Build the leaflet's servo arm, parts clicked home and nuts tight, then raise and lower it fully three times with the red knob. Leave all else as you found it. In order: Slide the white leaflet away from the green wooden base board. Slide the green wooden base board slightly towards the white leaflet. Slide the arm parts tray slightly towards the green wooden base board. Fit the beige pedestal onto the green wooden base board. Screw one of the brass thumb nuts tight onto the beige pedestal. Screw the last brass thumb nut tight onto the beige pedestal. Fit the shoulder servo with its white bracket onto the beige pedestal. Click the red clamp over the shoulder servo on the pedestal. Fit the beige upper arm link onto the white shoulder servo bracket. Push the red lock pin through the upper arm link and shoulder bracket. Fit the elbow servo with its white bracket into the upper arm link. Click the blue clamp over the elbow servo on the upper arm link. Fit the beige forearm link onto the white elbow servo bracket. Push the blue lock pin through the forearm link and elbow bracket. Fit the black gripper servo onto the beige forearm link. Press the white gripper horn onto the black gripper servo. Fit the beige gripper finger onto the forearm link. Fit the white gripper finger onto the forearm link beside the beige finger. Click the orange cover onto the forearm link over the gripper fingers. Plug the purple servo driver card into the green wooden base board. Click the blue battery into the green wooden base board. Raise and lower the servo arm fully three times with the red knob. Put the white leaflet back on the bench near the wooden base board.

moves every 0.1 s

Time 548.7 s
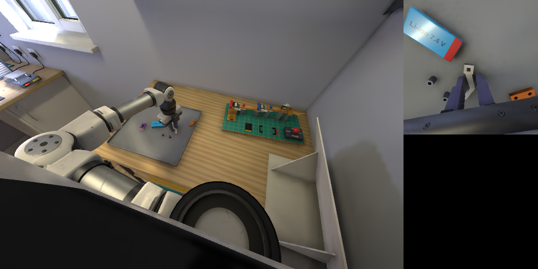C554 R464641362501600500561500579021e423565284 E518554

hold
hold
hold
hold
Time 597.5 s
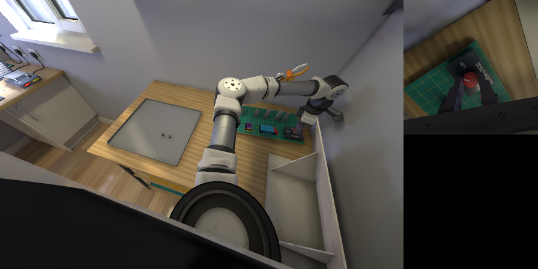C554 R614628350504600497436500423027e523567338 E518554

R500500500500558501500
R500500500500550501500
R500500500500535500500
R500500500499517500500
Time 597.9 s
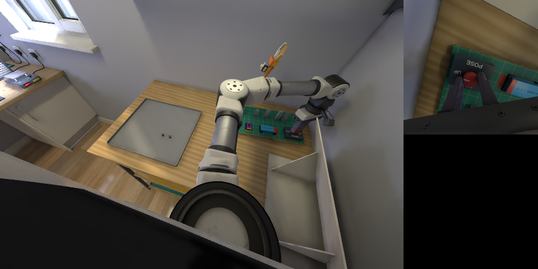C554 R614628350501600495404500473028e524568338 E518554

hold
hold
hold
R500500500500484500504
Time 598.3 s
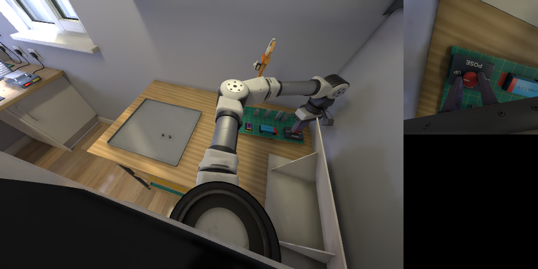C554 R614628350501600495404500473027e525569338 E518554

R500500500501467500500
R500500500501452500500e496501501
R499500500500444500500
R500500500500439499500
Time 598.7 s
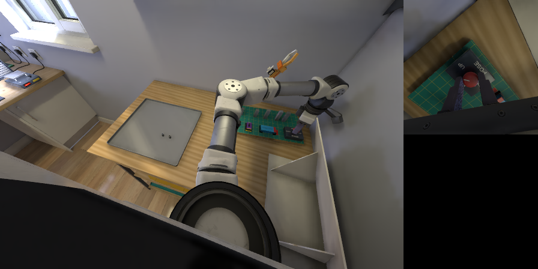C554 R614628350503600497443499418027e523569338 E518554

R500500500500438500500
R500500500500437500500
R500500500500437500500
R500500500500437500500
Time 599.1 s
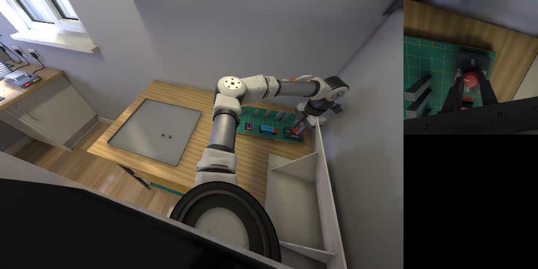C554 R614628350504600500527499404027e522566338 E518554

R500500500500437500500
R500500500500438500500
R500500500500438500500
R500499500500437500500
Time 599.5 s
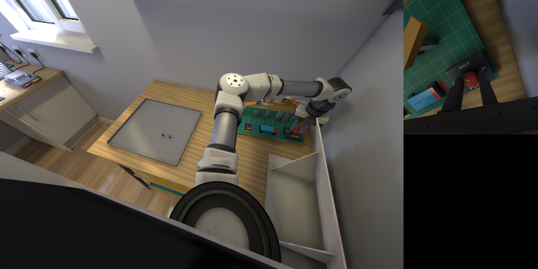C554 R614628350502600503591499459027e523564338 E518554

R500499500500438500500
R500499500500446501500
R500499500500456501500
R500499500500474501500
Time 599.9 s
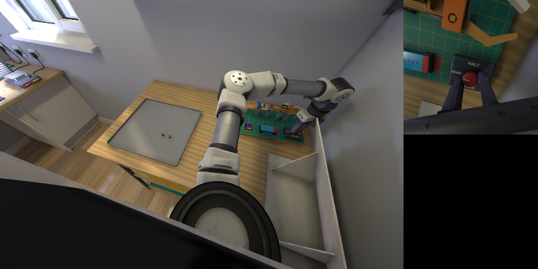C554 R614628350499600503596500528028e525561337 E518554

hold
R500499500500498500500
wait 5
R500498500
hold
hold
R500499500500515500500
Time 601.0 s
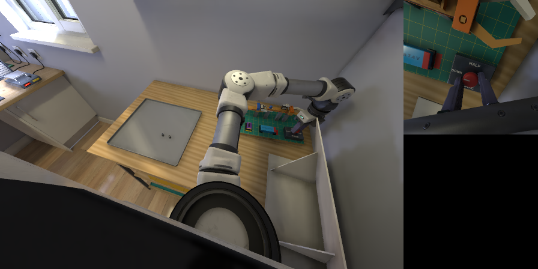C554 R614628350499600503595500530027e526561337 E518554

R499499500500533500500
R499499500500548500500
R499499500500556500500
R499499500500561500500
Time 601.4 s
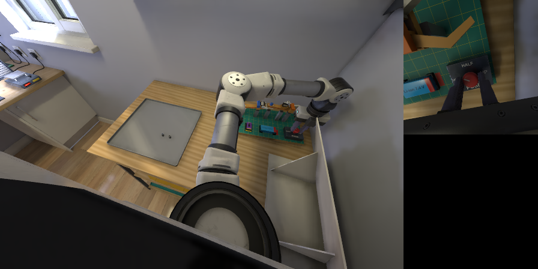C554 R614628350501600503593500462027e524562337 E518554

R499499500500562500500
R499499500500562499500
R499499500500563499500
R500499500500563500500
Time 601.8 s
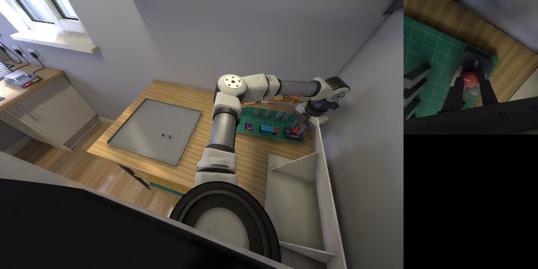C554 R614628350505600501530499405027e522565338 E518554

R500499500500563501500
R500499500500562500500
R500499500500562500500
R500499500500563500500
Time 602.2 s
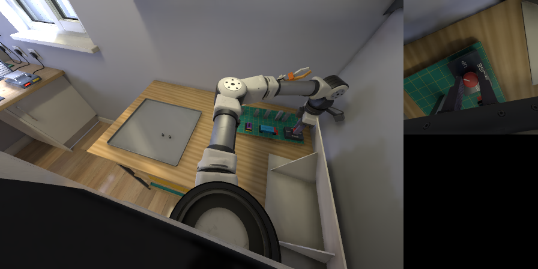C554 R614628350504600497446500416027e523567338 E518554

R500499500500562500500
R500499500500554500500
R500499500500544500500
R500499500500526500500
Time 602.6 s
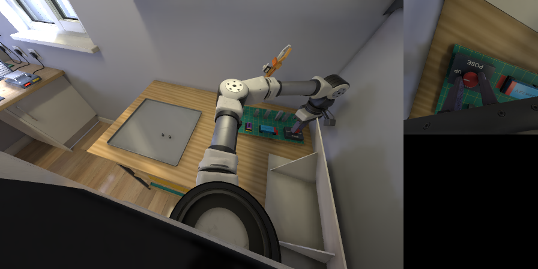C554 R614628350501600496404500471028e524568338 E518554

hold
R500499500500502500500
Re500503500
hold
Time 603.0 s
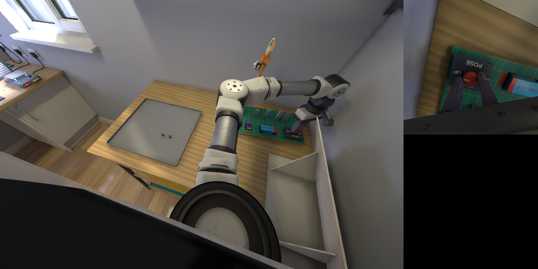C554 R614628350501600495403500474027e525568338 E518554

hold
R500499500500484500500
R500499500500467500500
R500499500500452500500
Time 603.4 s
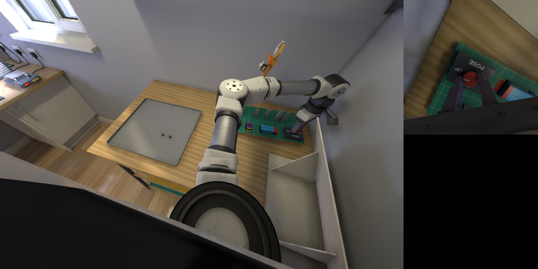C554 R614628350502600496415500447027e524568338 E518554

R500499500500444500500
R500499500500439500500
R500499500500438500500
R500499500500437500500
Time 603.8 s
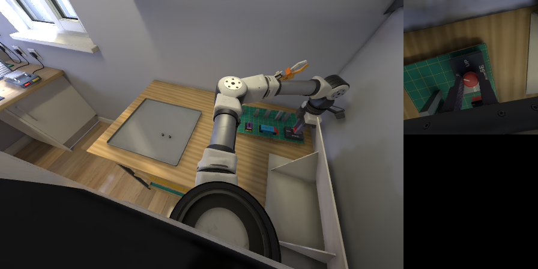C554 R614628350504600498483499401027e523566338 E518554

R500499500500437500500
R500499500500437500500
R500499500500438500500e501495499
R500499500500437500500
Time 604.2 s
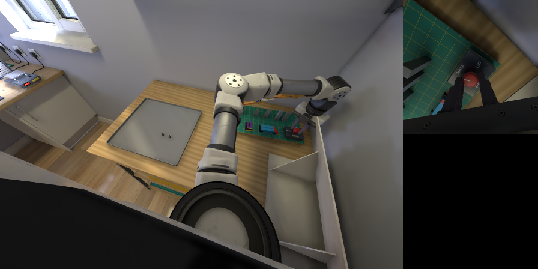C554 R614627350503600502565499424027e523563338 E518554

R500499500501437500500
R500499500501437500500
R500499500500439500500
R500499500500446500500
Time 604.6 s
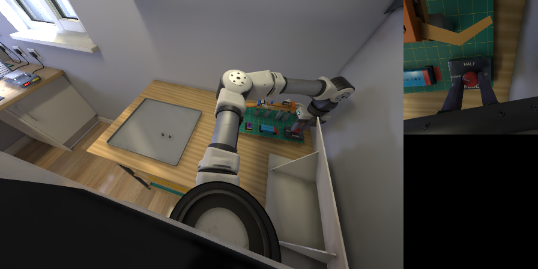C554 R614627350501600503600499501027e524561337 E518554

R500499500500456500500e505498499
R500499500500474500500
hold
hold
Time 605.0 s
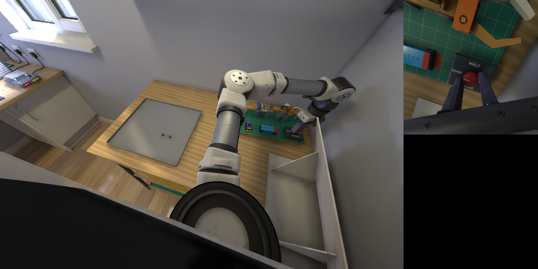C554 R614628350499600503595499531028e525561337 E518554

R500499500500499501500
hold
hold
R500499500500515500500
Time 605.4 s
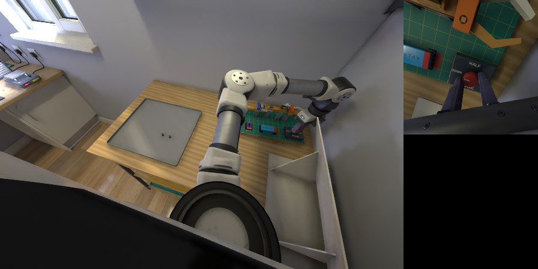C554 R614628350499600503595500530027e526561337 E518554

R499499500500533500500
R499499500500549500500
R499499500500557500500
R499499500500561500500
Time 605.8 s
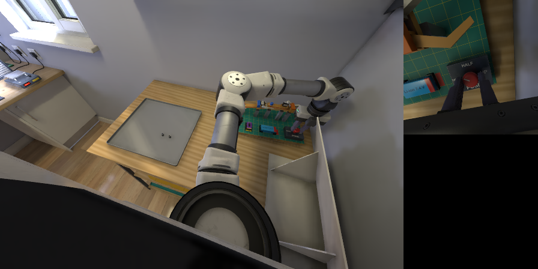C554 R614628350502600503592500462027e524562337 E518554

R499499500500562500500
R499500500500562500500
R499500500500562500500
R499500500500562500500
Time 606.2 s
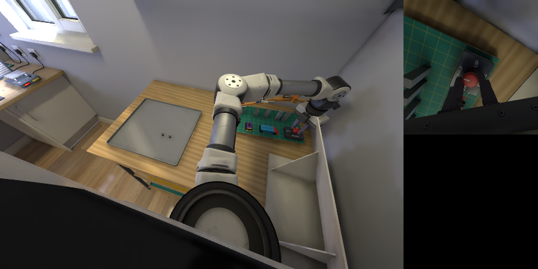C554 R614628350504600501530500405027e522564338 E518554

R499500500499563500500
R500500500499563500500
R500500500500563501500
R500500500500562500500
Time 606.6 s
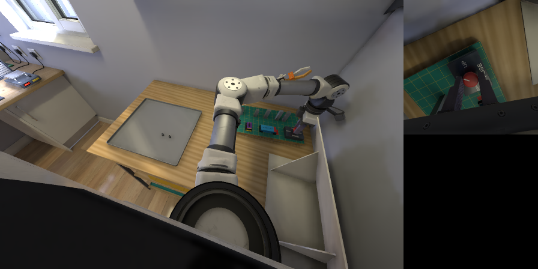C554 R614628350503600497445499416027e523567338 E518554

R500500500500561500500
R500500500500554500500
R500500500500544500500
R500500500500526500500
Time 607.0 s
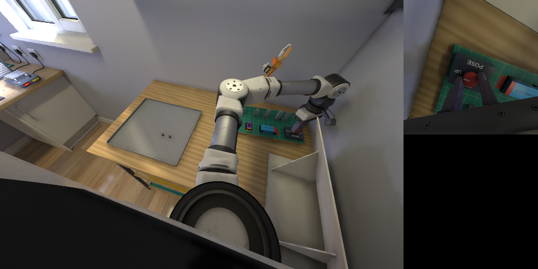C554 R614628350501600495404500471028e524568338 E518554

hold
R500500500500502500500
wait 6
R500501500
hold
hold
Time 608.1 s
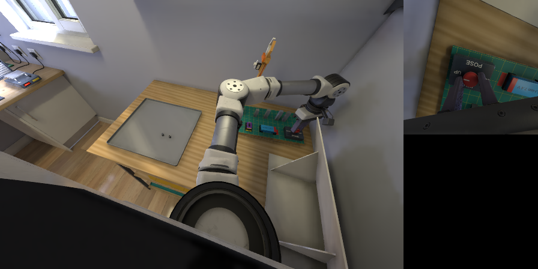C554 R614628350501600495403500474027e525568338 E518554

R500500500500485500500
R500500500500467500500
R500500500500452500500
R500500500500444500500e496500501
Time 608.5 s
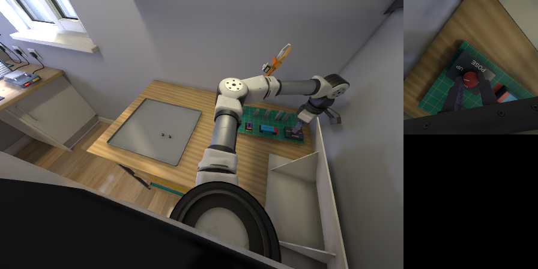C554 R614628350503600496427500432027e524567338 E518554

R500500500500439500500
R500500500500437500500
R500500500500437500500
R500500500500438500500
